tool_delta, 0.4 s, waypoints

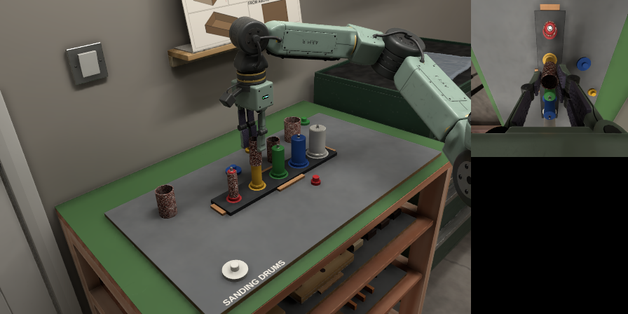R 15 431 856, 0 100 0, -65 0 76, 29. Base. Camera 579, -4 48 88, 100 7 0

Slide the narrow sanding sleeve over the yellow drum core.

R500501533500500500498 B500500500
